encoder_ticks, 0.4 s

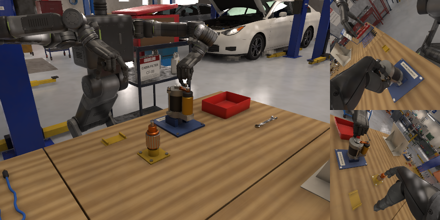R joints 119 74 -105 126 -92 60 -156, 403 -244 1080, 0 0 -100, 86 50 0, 93, tips 15 -7 124, 23 101 125, 6 101 126, -10 40 66, -21 39 60. L joints 89 36 -89 83 121 -72 -65, 469 98 996, 0 1 -100, 29 96 1, 3, tips 15 -32 124, 16 -59 126, 6 -43 74, -10 -40 66, -21 -39 60. Torso joints 322. Base. Camera 1148 -737 1312, -64 66 -39, 72 69 -2
3399,2888,848,3477,1004,2733,278,93,15,-7,124,23,101,125,6,101,126,-10,40,66,-21,39,60,3066,2462,1036,2996,3430,1223,1309,3,15,-32,124,16,-59,126,6,-43,74,-10,-40,66,-21,-39,60,322,0,0,2048

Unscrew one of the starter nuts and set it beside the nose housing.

3404,2887,851,3476,1010,2738,276,93,15,-8,124,23,101,125,6,101,126,-10,40,67,-21,39,60,3177,2565,891,3230,3173,1523,1953,0,16,-45,120,18,-45,121,7,-43,68,-10,-40,61,-21,-40,55,319,0,0,2048
